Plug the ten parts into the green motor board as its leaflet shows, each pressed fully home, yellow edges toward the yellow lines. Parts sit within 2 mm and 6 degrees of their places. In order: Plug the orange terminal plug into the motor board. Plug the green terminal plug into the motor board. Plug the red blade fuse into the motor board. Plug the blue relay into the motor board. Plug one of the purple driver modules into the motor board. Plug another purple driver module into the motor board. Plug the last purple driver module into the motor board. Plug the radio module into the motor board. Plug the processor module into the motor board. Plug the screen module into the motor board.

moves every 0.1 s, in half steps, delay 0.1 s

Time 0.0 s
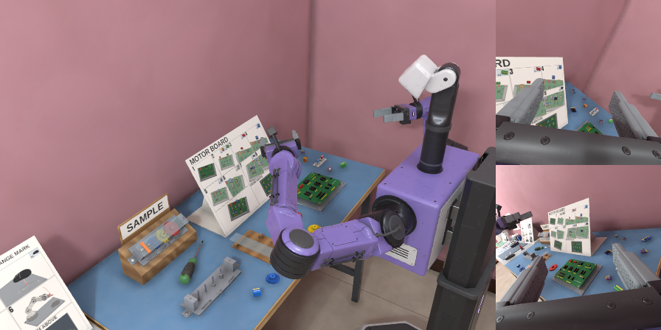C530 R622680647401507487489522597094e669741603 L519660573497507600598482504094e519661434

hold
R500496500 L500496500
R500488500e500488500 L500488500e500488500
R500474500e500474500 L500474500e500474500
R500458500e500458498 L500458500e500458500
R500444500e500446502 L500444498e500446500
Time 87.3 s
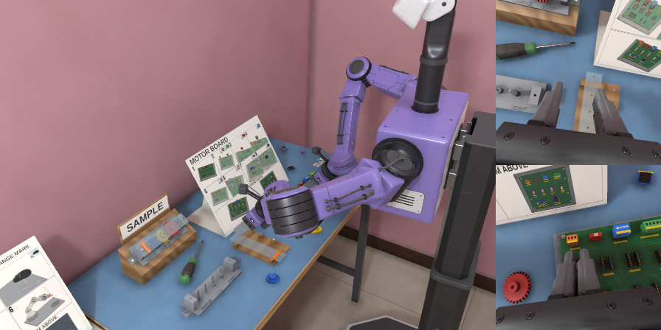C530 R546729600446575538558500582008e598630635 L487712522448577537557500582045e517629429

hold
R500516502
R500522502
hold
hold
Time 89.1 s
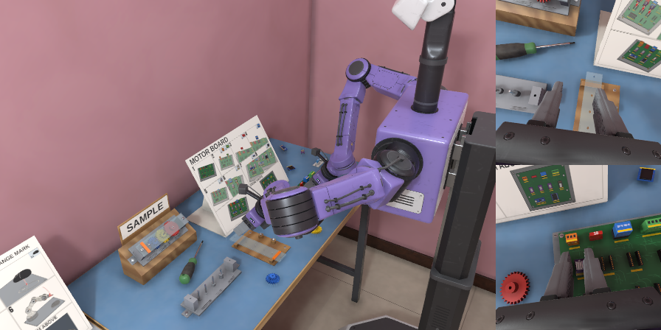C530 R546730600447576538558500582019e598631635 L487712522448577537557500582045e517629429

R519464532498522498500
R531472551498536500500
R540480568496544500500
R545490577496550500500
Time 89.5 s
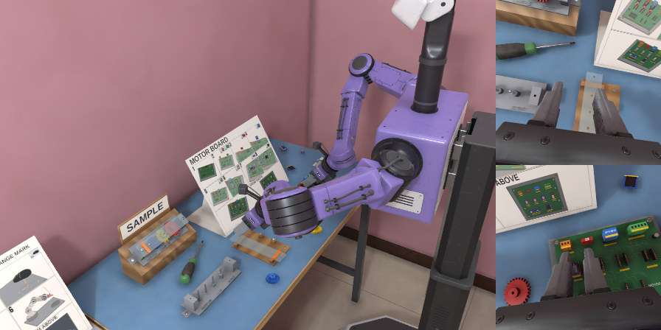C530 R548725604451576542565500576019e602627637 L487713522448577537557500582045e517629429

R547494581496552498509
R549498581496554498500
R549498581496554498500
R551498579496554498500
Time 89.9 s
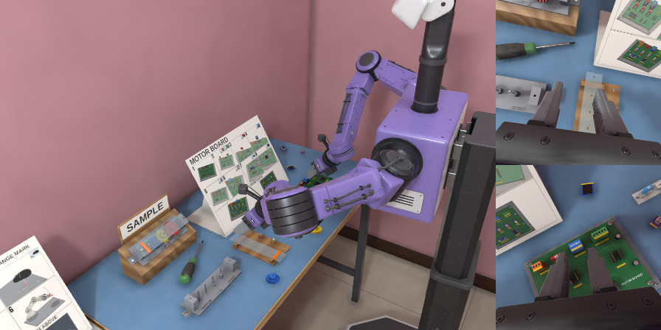C530 R555724616464578552583501556028e609626641 L487712522448577537557500582045e517629429

R551500579496554498500
R551502579496554498500
R551502579496554498500
R551504577496554498500
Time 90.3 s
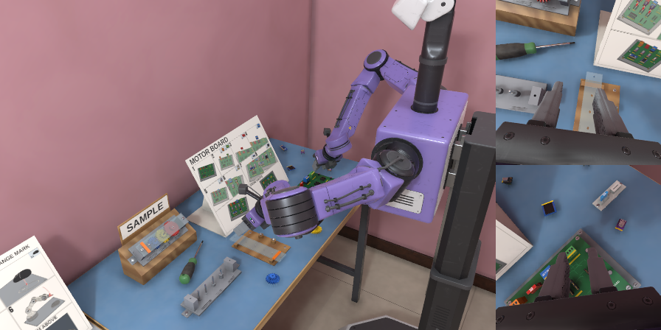C530 R564724629483580558596502526028e619627645 L487712522448577537557500582045e517629429

R551504577496554500500
R551508575496552500500
R549512575498552498500
R548520569498552498500
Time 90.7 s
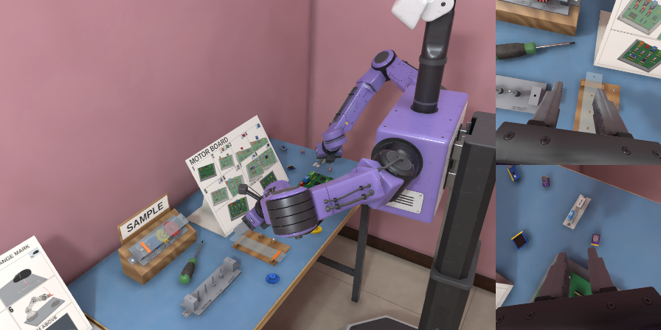C530 R571724640498581559600501501028e625628647 L487713522448577537557500582045e517629429

R543528560496548498500
R530534543496538500500
R518534524498524500500
R509526511
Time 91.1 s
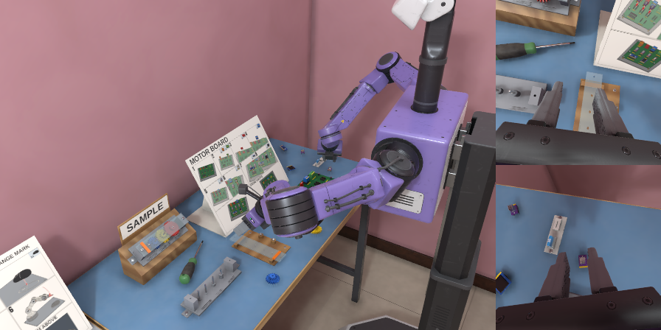C530 R577728650514582556597500476028e629631648 L487713522448577537557500582045e517629429

R504514502500506500500
hold
hold
hold
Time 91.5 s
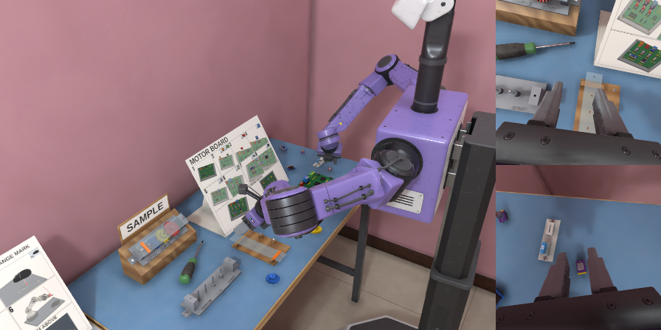C530 R579731651517582555595500470028e628633648 L487713522448577537557500582045e517629429

R498514500500500500497
R498528500
R498534500
R500530500500500500497
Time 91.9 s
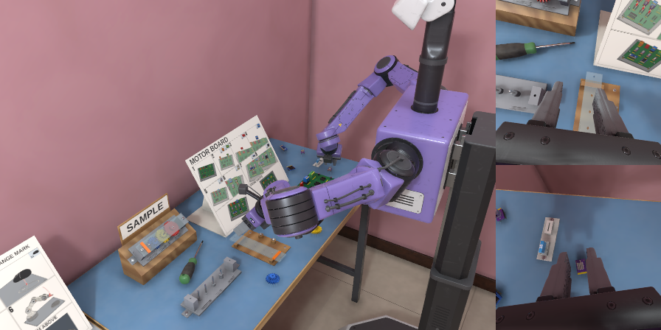C530 R578734651517582555595500470025e627633647 L487712522448577537557500582045e517629429

hold
R500510500500500500497
hold
R500500500500500500497
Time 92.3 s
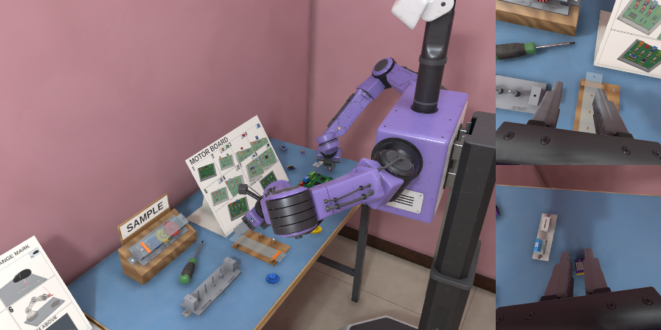C530 R578737651517582555595500470019e626635647 L487712522448577537557500582045e517629429

hold
R500500500500500500497
hold
R500500500500500500497
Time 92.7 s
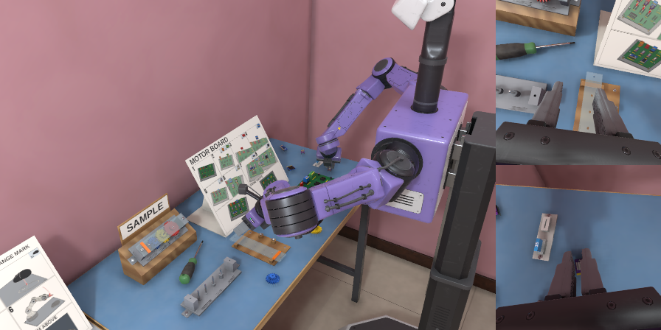C530 R578737651517582555595500470013e626635647 L487713522448577537557500582045e517629429

hold
R500500500500500500497
hold
hold
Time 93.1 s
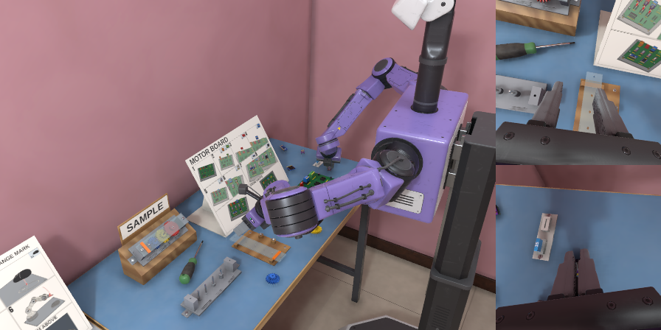C530 R578737651517582555595500470009e625636647 L487713522448577537557500582045e517629429

hold
R500480498500494500497
R498460498500488500500
R493440493500476500500
R487434485500464500500
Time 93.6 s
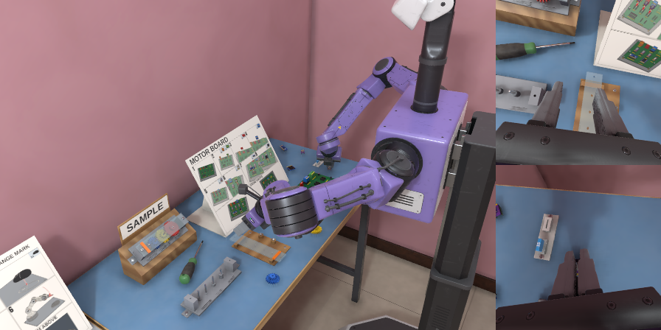C530 R578734651516582555596500472008e627634647 L487713522448577537557500582045e517629429

R479436472500456500500
R472442459500452500500
R465454448500450500500
R461464440502450498500
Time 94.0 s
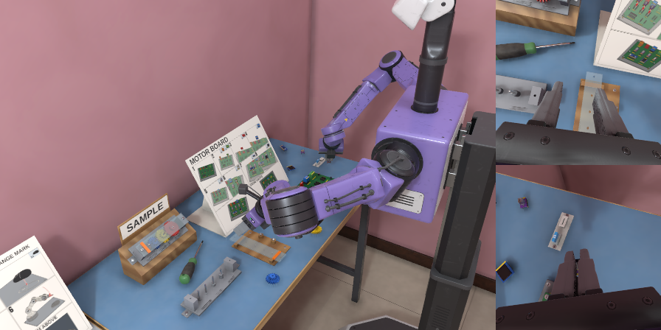C530 R575725648504582557600500492008e632628648 L487712522448577537557500582045e517629429

R460474436502450500500
R458482432500450500500
R456488430500450500500
R457494428500450500500
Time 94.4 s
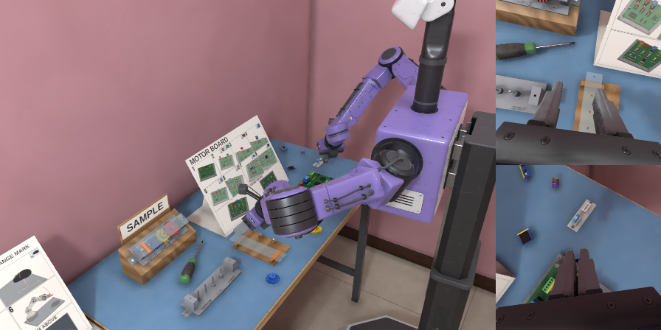C530 R569720638489582557598500519008e630625647 L487713522448577537557500582045e517629429

R457498428500450500500
R457502426500450500500
R457504426498450500500
R457506426498450500500
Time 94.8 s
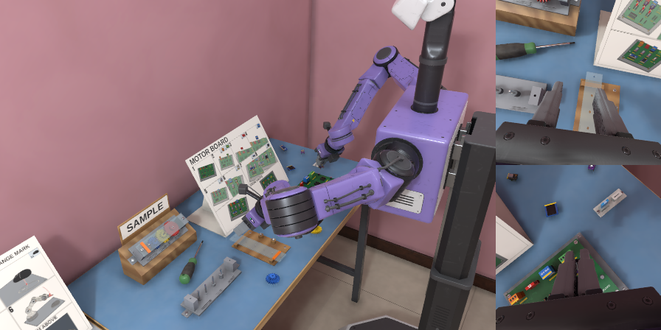C530 R562719627475582552590499544008e624624646 L487713522448577537557500582045e517629429

R459510428498450500500
R461516428500450500500
R464526434500452500500
R469534443500454500500
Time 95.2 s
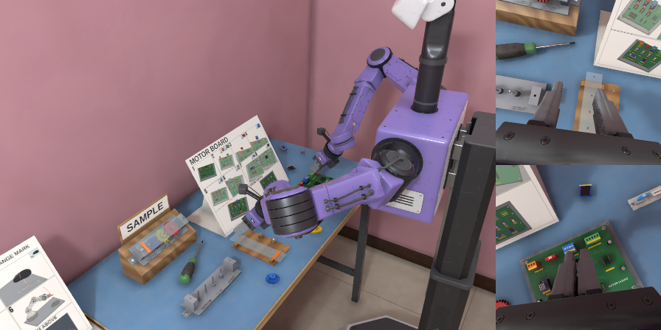C530 R556720616462582543575499567008e618625644 L487713522448577537557500582045e517629429

R477538462500466502500
R488538477498478502500
R497528490498488500500
hold
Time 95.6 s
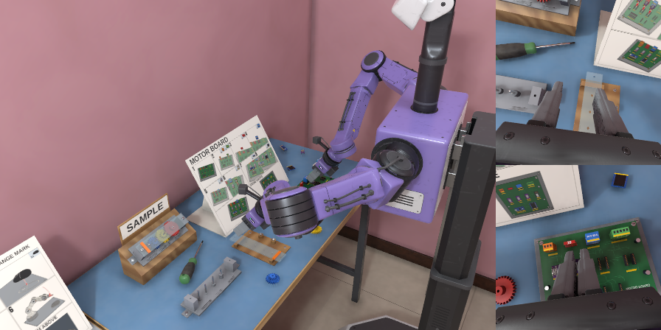C530 R552726608454582535560499580008e613628643 L487713522448577537557500582045e517629429

R500506500500498500500
hold
hold
hold
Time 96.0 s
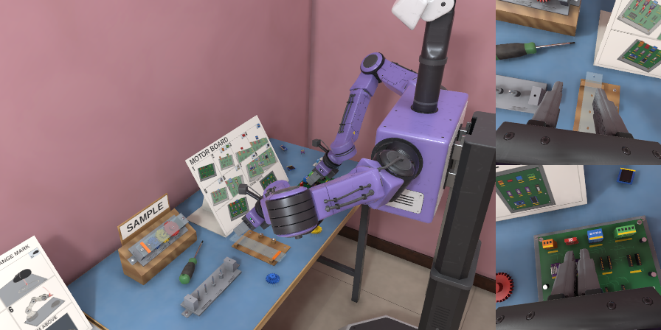C530 R551728608453582533558500582008e613629643 L487713522448577537557500582045e517629429

R500500500505500509500
R500502498509500513500
R500506498509500513500
R500508498
R502508498
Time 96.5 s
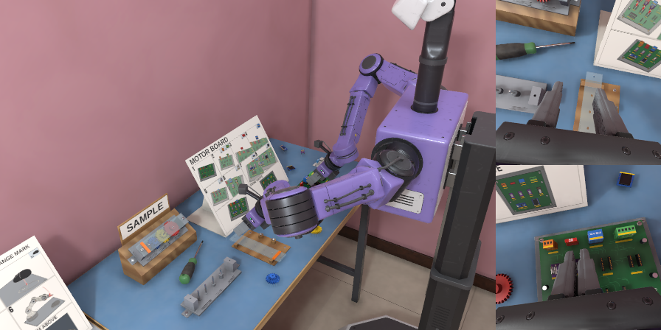C530 R551728608450579536558500582008e612630643 L487713522448577537557500582045e517629429

R504506498
R504508498495500493500e500492500
R502510500489500487500e506494501
R500514502
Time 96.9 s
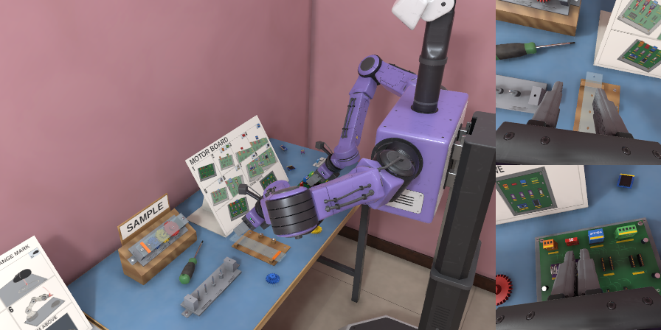C530 R551729608448577537558500582008e611631642 L487713522448577537557500582045e517629429

R502516502493500489500
hold
R502514502
hold
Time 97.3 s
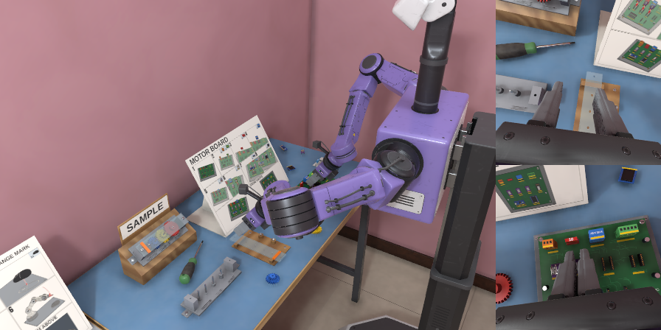C530 R551729608452581533557500582008e612629643 L487712522448577537557500582045e517629429

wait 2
R502504502
R504496502500500500500
R504494502503500506500
R504494500507500513500
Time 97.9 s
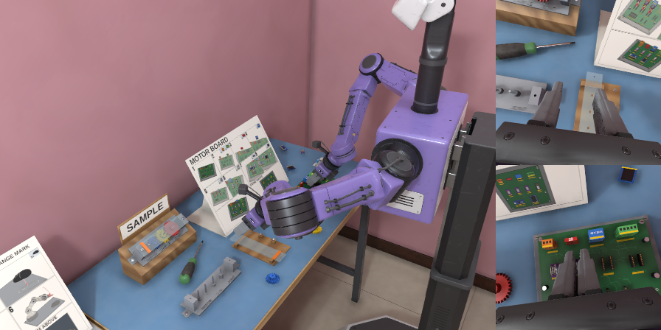C530 R551729608452581534557500582008e612629643 L487713522448577537557500582045e517629429

R504498500
R502504500505500507500
R502506498
R504506498
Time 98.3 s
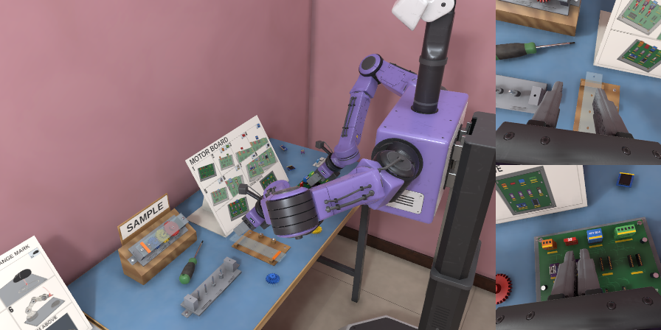C530 R552729608448578536557500582008e612630643 L487712522448577537557500582045e517629429

R504506500497500494500
R502508500491500487500
R500510502491500487500
R500512502
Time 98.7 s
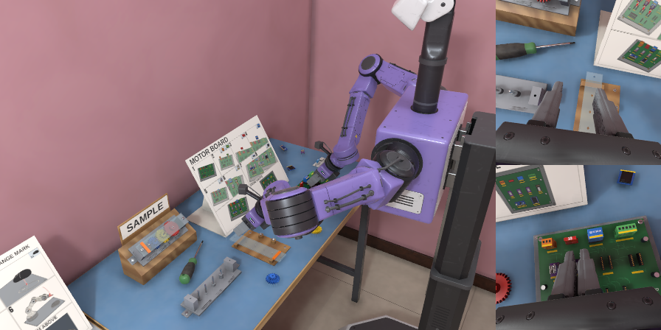C530 R552729608451580535557500582008e611630643 L487712522448577537557500582045e517629429

R500512502
hold
hold
hold
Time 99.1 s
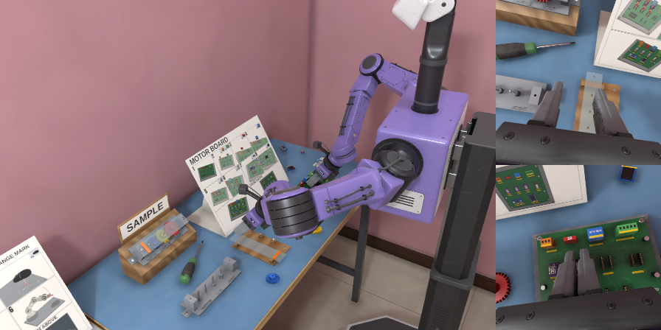C530 R552730608452581533557500582008e612630643 L487712522448577537557500582045e517629429

R500516502
R500520502
R502522502
hold
hold
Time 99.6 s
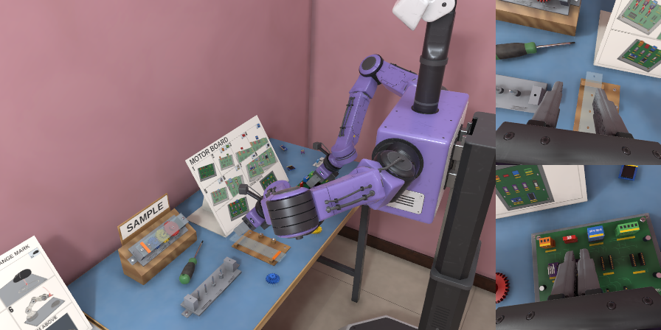C530 R552731608452581533557500582008e612630643 L487712522448577537557500582045e517629429

hold
R502508502
R502502502498502496511
hold
R500500502
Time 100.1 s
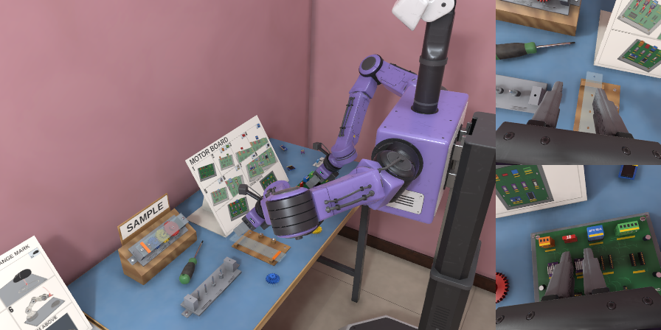C530 R552731608453582533558500582019e612631643 L487713522448577537557500582045e517629429

hold
R500494498
R500484498
R500472502500498500500
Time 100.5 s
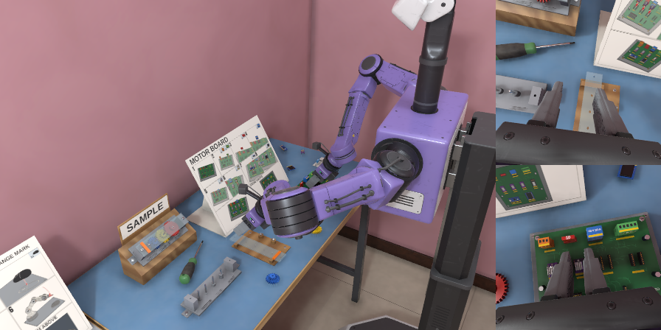C530 R552730608454582533558500581019e612630643 L487712522448577537557500582045e517629429

R498466516498496500500
R499466536498492498500
R500474568499486494500
R499482598497480492507
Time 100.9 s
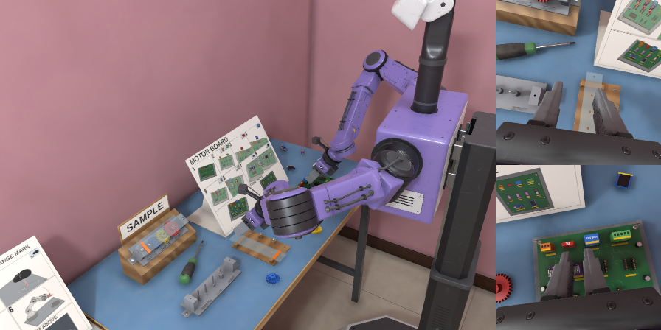C530 R552726611453583532556500583019e616627644 L487713522448577537557500582045e517629429

R497488620497476490500
R498492630495474489505
R498496632495474489500
R498498632495474489506e539466496
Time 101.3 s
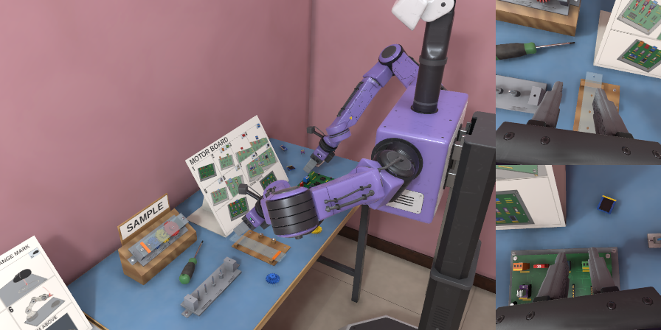C530 R551724629455586524545498589031e630623647 L487712522448577537557500582045e517629429

R498500632495474487500e511460491
R495500634497474488500e483452486
R495498634497476490500e479468490
R493496634497476492500e488498499
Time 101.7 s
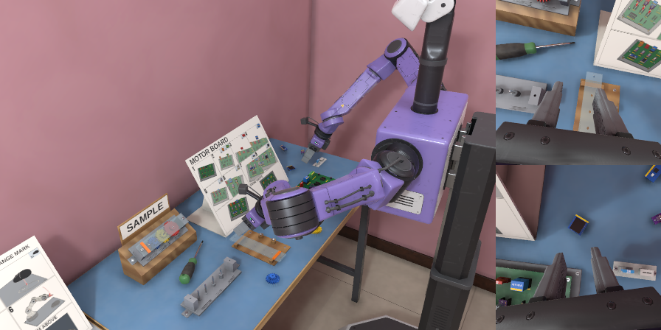C530 R551725652459590515530498595037e633616646 L487712522448577537557500582045e517629429

R495498634497476492500
R496502632497474492500
R498508626495474489500
R499512618495476491500
